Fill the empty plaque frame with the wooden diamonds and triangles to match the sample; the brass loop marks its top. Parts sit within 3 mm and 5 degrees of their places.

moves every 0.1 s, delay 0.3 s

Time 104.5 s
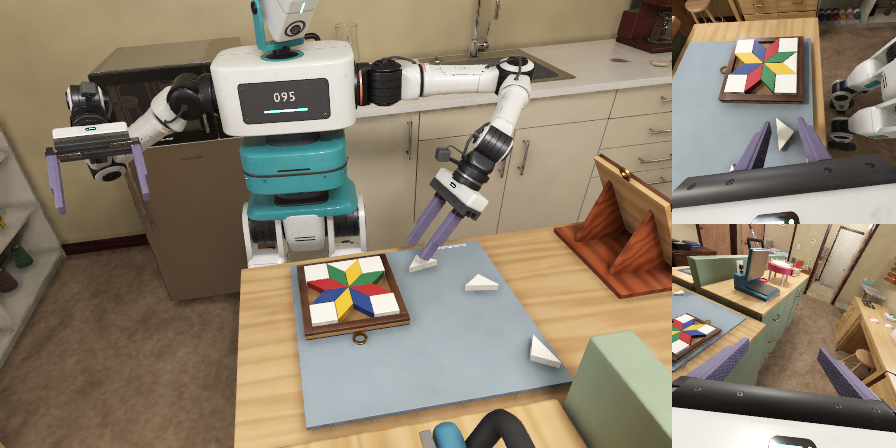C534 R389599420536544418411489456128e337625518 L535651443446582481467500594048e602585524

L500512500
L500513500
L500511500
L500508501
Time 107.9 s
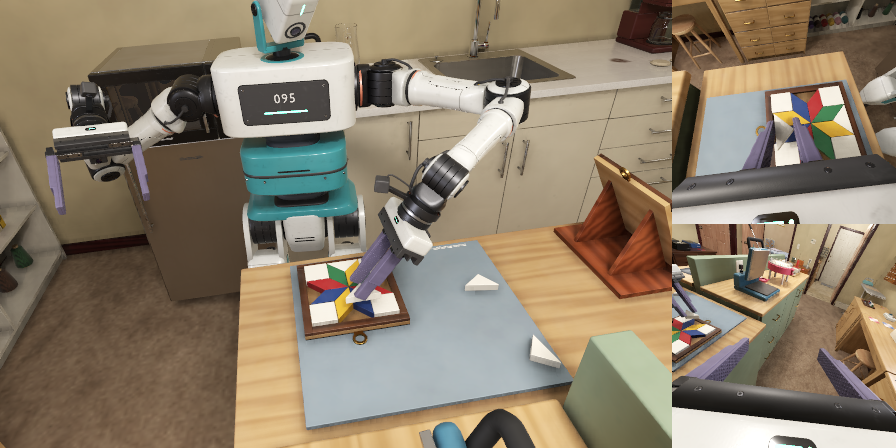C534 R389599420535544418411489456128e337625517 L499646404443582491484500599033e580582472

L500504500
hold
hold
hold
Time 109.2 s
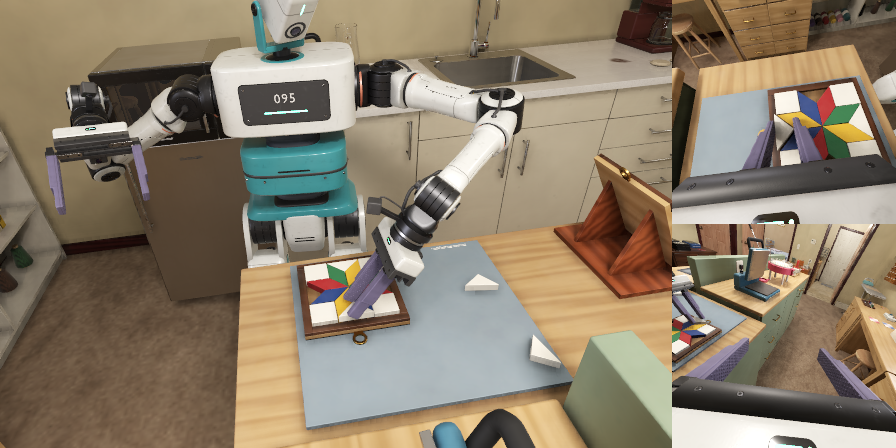C534 R389599420536544418411489456128e337625518 L498652403443582491484500599033e578586470

L500502500
L500502500
hold
L500501500
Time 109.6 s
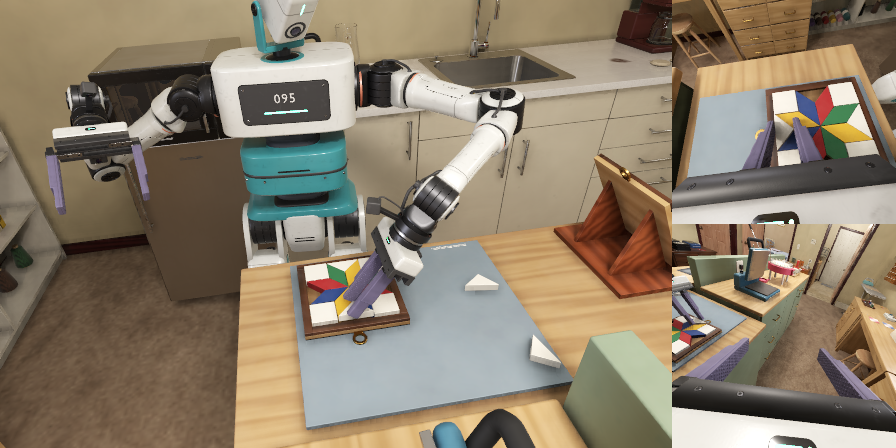C534 R389599420536544418411489456128e337625518 L498653404443582491484500599033e579586471

hold
hold
hold
L500500500500500500514
L500500500500500500506
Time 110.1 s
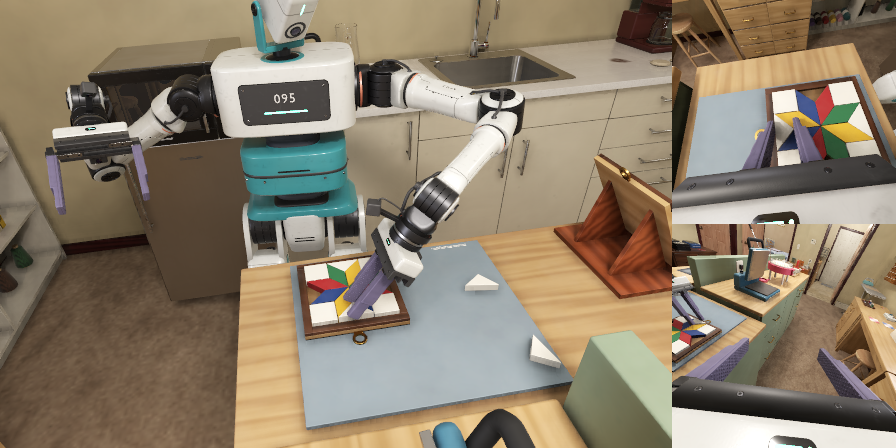C534 R389599420536544418411489456128e337625518 L497654404443582491484500599033e579586471

hold
hold
hold
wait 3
L502492499500498500500
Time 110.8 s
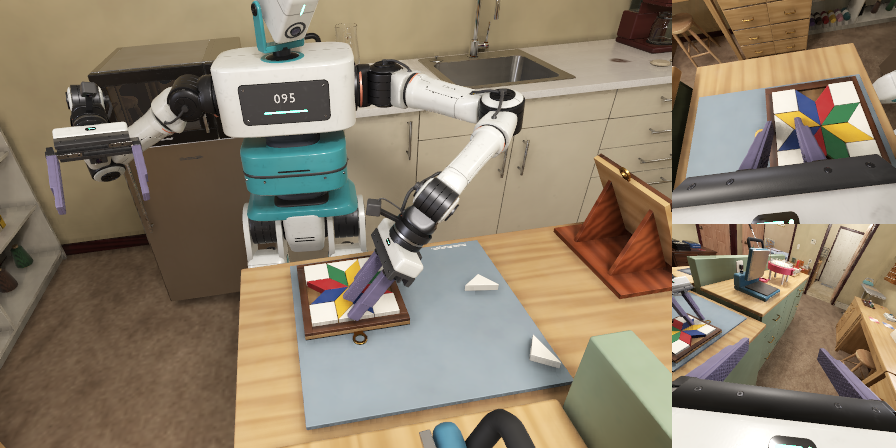C534 R389599420536544418411489456128e337625518 L497654404443582491484500599039e579586471

L506485498500496500509e503489503
L513484495500492500500
L520488493500487501500
L525492492500484501500
L528493490500483500500
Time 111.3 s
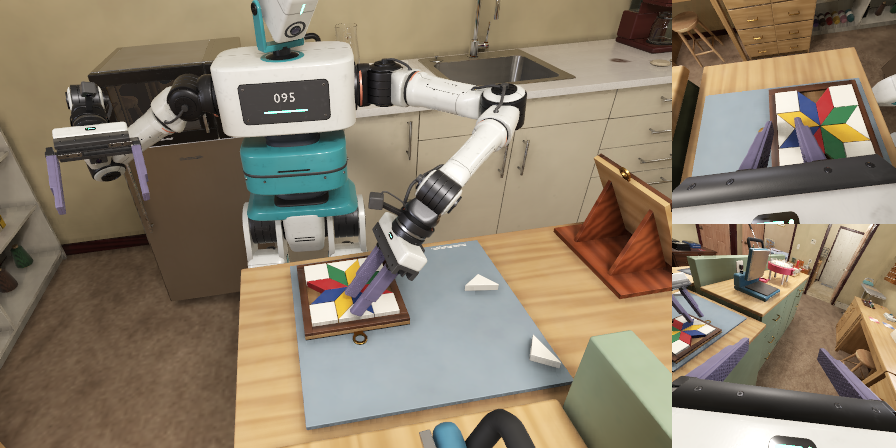C534 R389599420536544418411489456128e337625518 L500648403444582487477500597048e581583473

L528494490500483500500
L528495490499482501500
L528497490499482501500
L528497490500482500500
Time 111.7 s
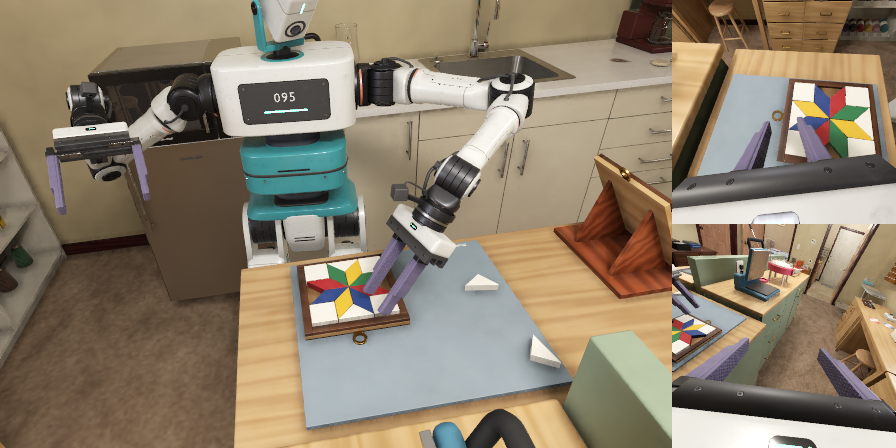C534 R389599420536544418411489456128e337625518 L512645399449581473453500588048e587580480

L528497490500483500500
L528498490500483500500
L529499491500482500500
L529499491499482500500e504494509
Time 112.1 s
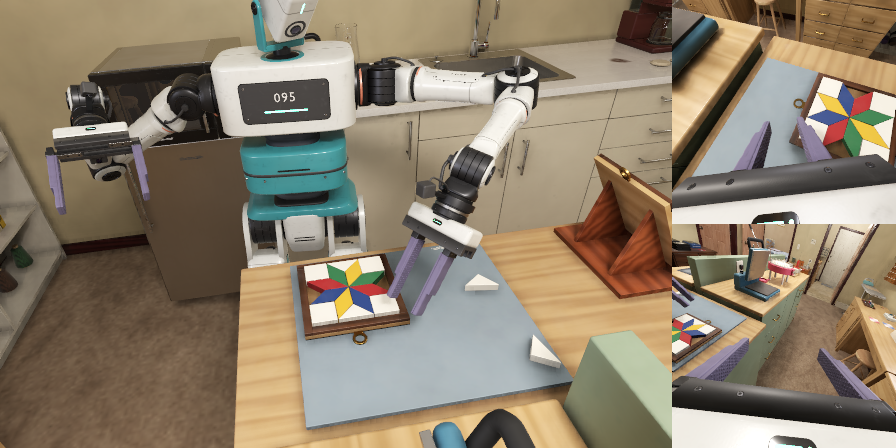C534 R389599420536544418411489456128e337625518 L525644394457581459431500572048e591579486

L528499491499482500500
L529499490500482500500
L529500490500482500500
L529501491499482500500
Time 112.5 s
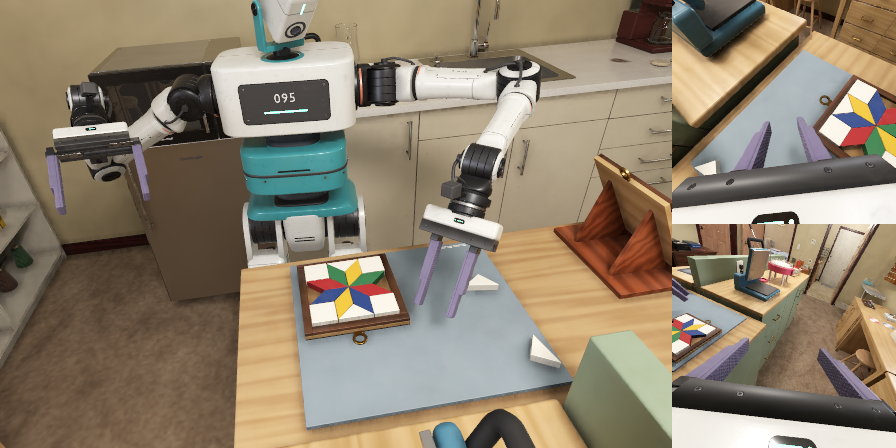C534 R389599420536544418411489456128e337625518 L538643390470580448413500550048e593577490

L529501491499482500500
L529501491500482500500
L529501491500483499500
L528502491499483499500
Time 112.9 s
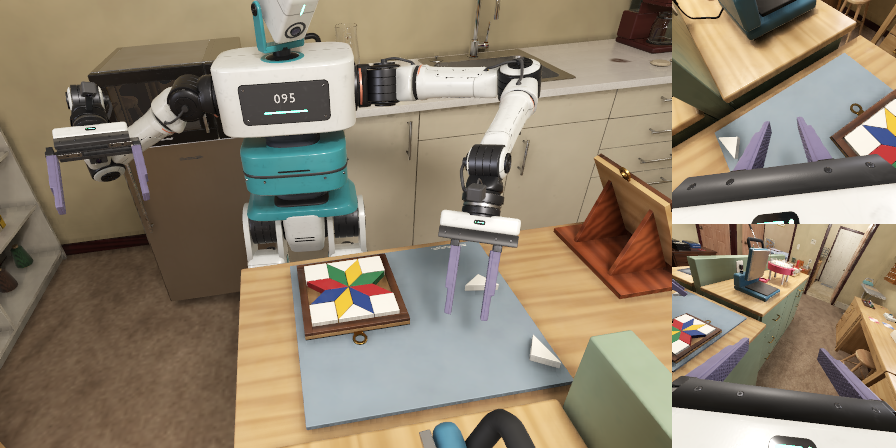C534 R389599420536544418411489456128e337625517 L552643385487580441402499521048e593577492

L528503492499482500500e497496495
L529503492500482500500
L529503491500482500500
L528506492499482499500
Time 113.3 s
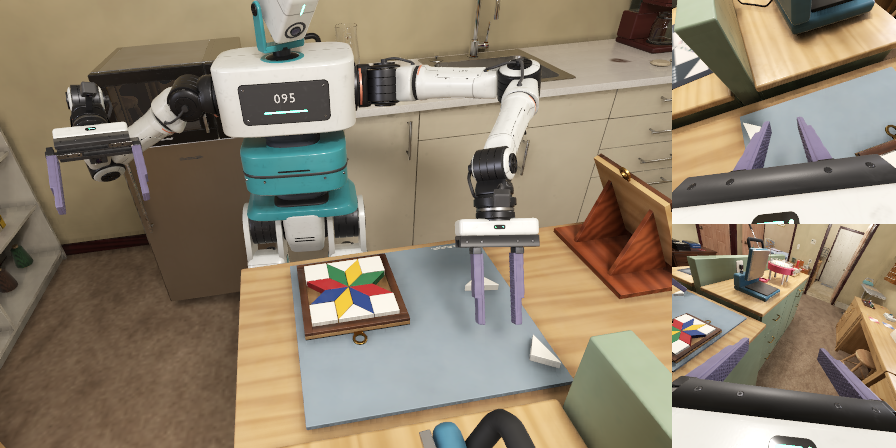C534 R389599420536544418411489456128e337625518 L564644381501579439400500497048e592577490

L525507493499484499500
L521508494500487500500
L514509496500492500500
L507510499500496499500
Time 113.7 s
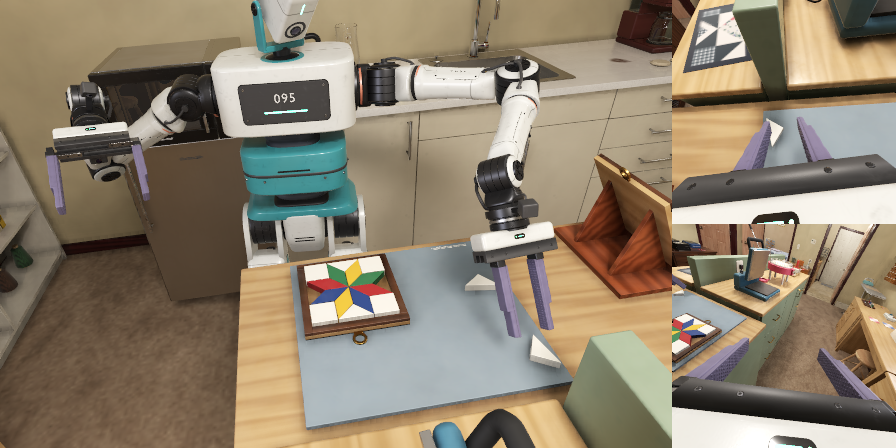C534 R389599420536544418411489456128e337625518 L577647377519579442405500468048e590577486

L502507500
L500504500
hold
hold
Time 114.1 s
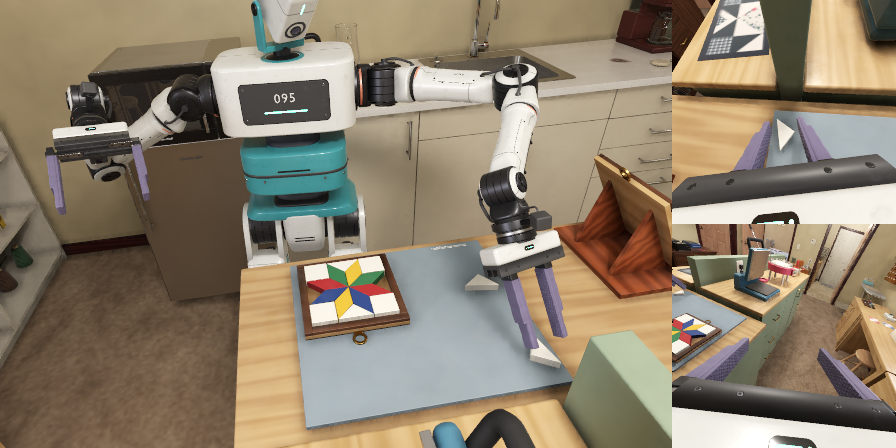C534 R389599420536544418411489456128e337625518 L580650377523579443407500463048e589578484

hold
L500506499
L500513499
L499514499
L499510500
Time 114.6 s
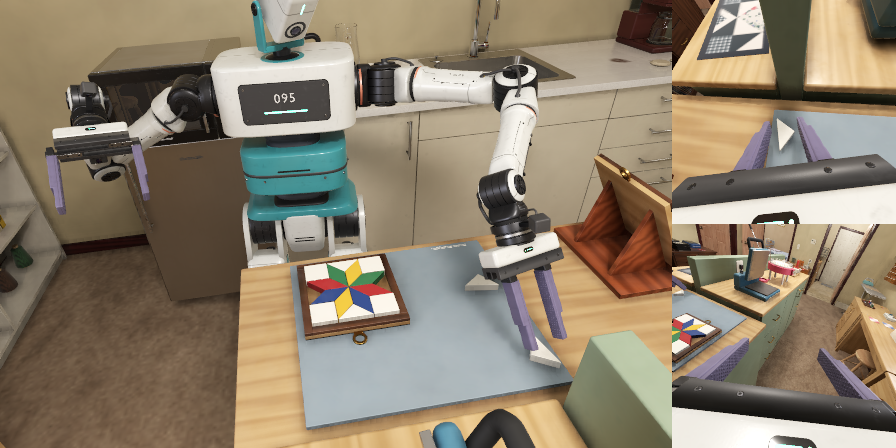C534 R389599421536544418411489456128e337625518 L580652377523579443407500463048e589579483

L500507500
L500504500
L500502500
hold
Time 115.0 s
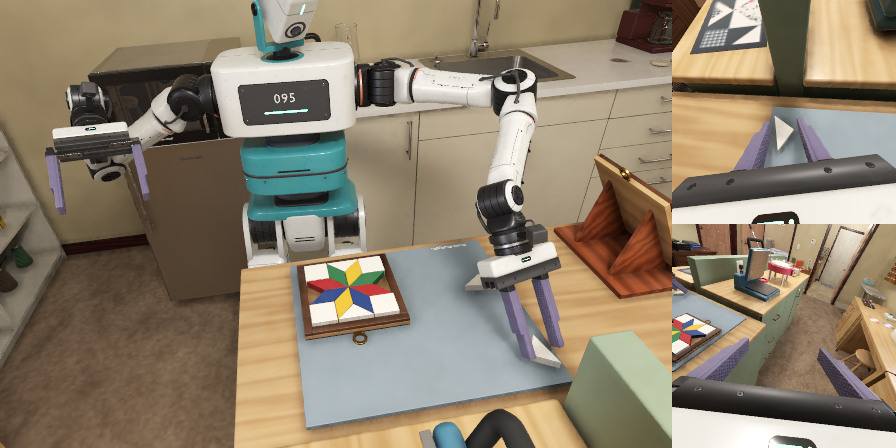C534 R389599420536544418411489456128e337625518 L580656376523579443407500463048e588581482

L500500500500500500482
hold
hold
hold
hold
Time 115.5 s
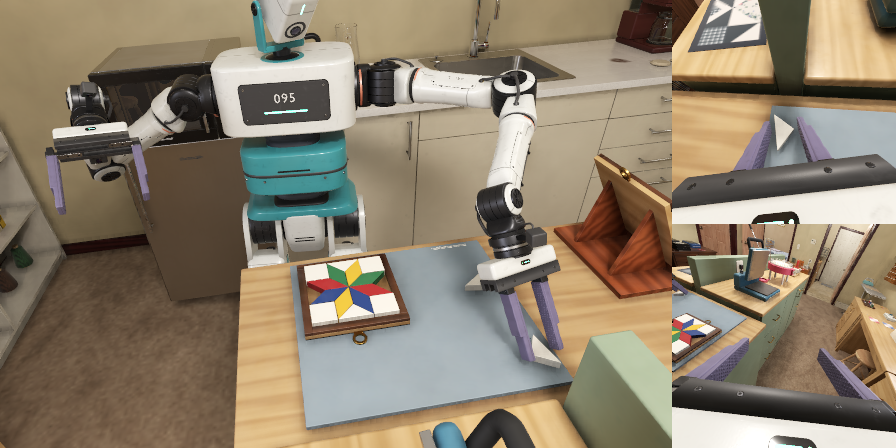C534 R389599420536544418411489456128e337625518 L580657376523579443407500463048e588581482

L500500500500500500494
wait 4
L500492500
L499482501
L493474505e503487507
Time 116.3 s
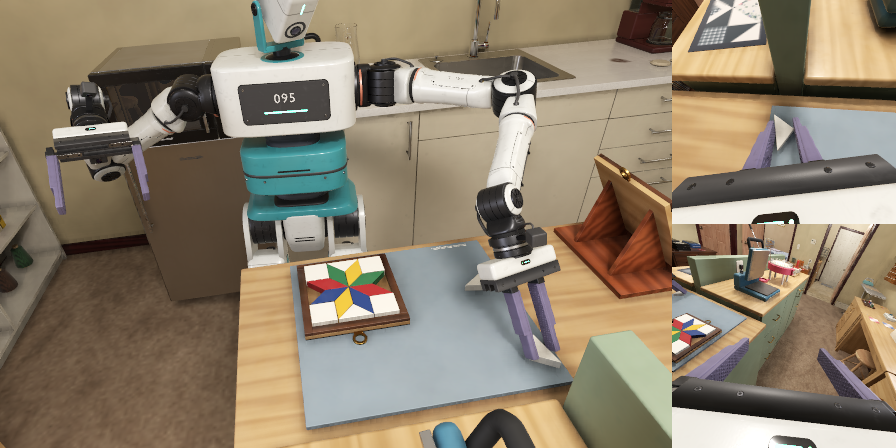C534 R389599420536544418411489456128e337625518 L580657376523579443407500463033e588581482

L485472510500501500500
L474478518500503500500
L465486524500504500500
L461491527500503500500
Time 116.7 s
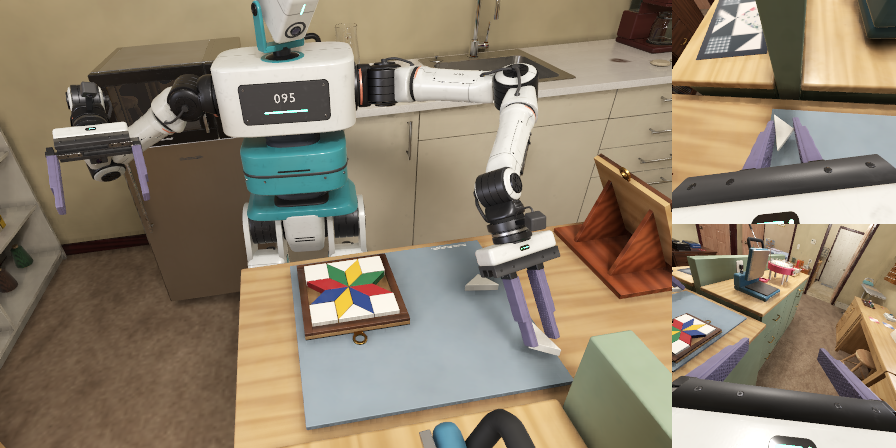C534 R389599420536544418411489456128e337625518 L575646380522579442407500464033e589577485

L459494527501503500500
L460496527501504500500e501494503
L460498528501504501500e499494500
L459499528501504501500e497496496
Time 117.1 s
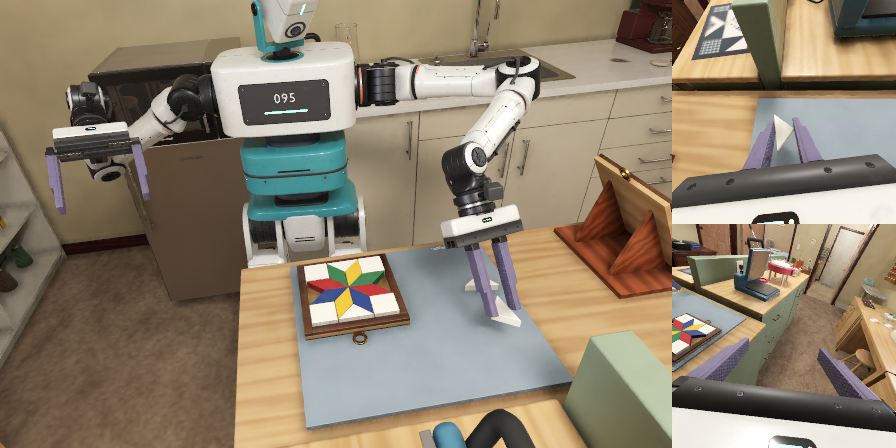C534 R389599420536544418411489456128e337625518 L557642392519578441405500470033e591575489

L459500527500504500500e495497492
L459502527500504500500e493497489
L459503528501504500500e490496485
L459504528501504500500e488496482
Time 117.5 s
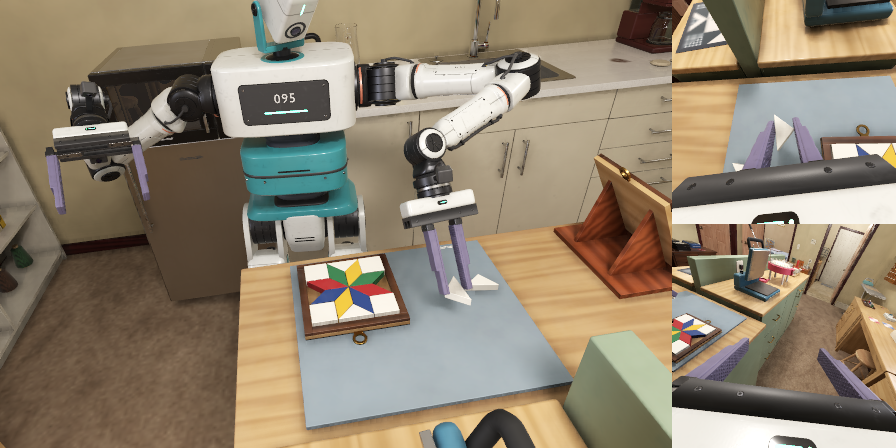C534 R389599420536544418411489456128e337625517 L542641403516579440403500475033e590573487

L461506527501504500500e487499480
L466509523500504500500e486501480
L472511519500503501500e486501482
L482512512
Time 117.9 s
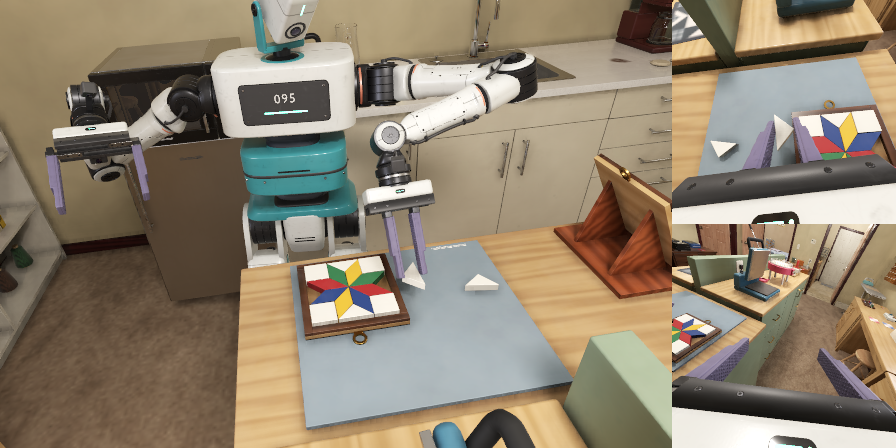C534 R389599420535544418411489456128e337625517 L524643416512579440402501481033e585572479

L492511505501501500500
L498508501
L500504500
hold
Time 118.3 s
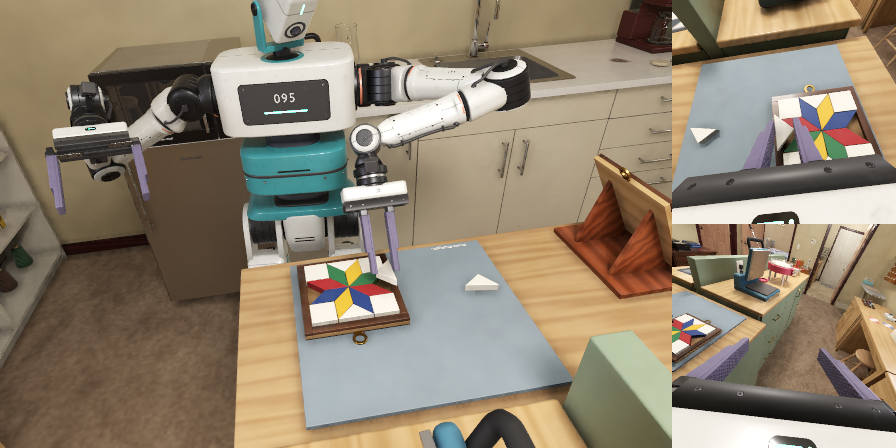C534 R389599420536544418411489456128e337625518 L515648421510579440401500484033e580573473

hold
hold
L499502500
L499505501499501500500
L499507501
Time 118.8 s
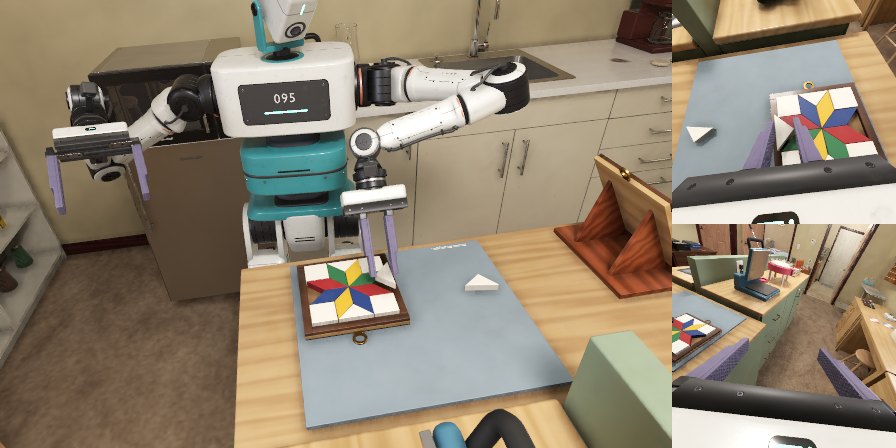C534 R389599420536544418411489456128e337625518 L515649421510579440401500484033e580574473

L499506500500500500500
L499504500
L498502500
L497501500
